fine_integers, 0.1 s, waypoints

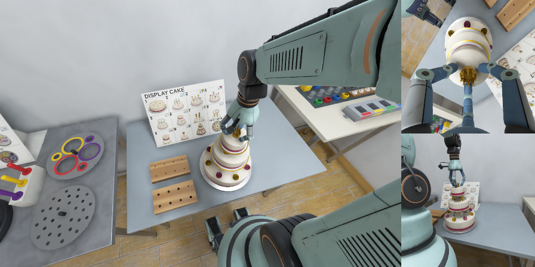R 310 -18 303, -1 0 -100, 98 21 -1, 45, tips 0 -31 147, 26 16 146, -26 15 146. Base. Camera 43 191 746, 55 -15 -82, -27 -96 0
30972,-1782,30332,-19766,-24376,64,4547,0,-3102,14677,2650,1555,14644,-2645,1511,14647,0,0,0

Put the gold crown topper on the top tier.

30960,-1830,31872,-19790,-24405,152,4707,0,-3185,14674,2768,1621,14644,-2763,1575,14647,45,-26,0
